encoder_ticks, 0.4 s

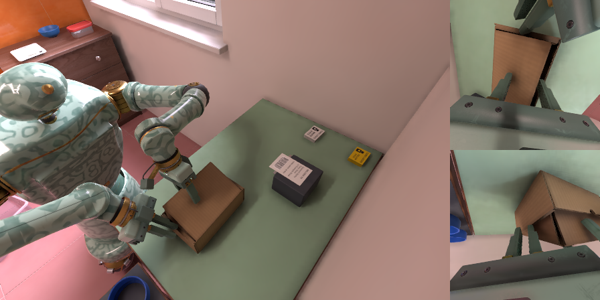R joints 146 27 -117 115 -130 55 62, 631 -31 90, 63 33 -70, -46 89 0, 13. L joints 119 24 -75 99 122 -122 18, 613 73 107, 32 -4 -94, -94 13 -33, 53. Torso joints 92. Base. Camera 912 -141 686, -39 53 -75, 84 54 -6
3710,2352,711,3360,573,2669,2759,13,3401,2324,1194,3178,3439,657,2247,53,92,0,0,2048

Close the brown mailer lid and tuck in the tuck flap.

3706,2348,708,3357,572,2669,2759,14,3391,2340,1188,3233,3449,649,2296,64,92,0,0,2048
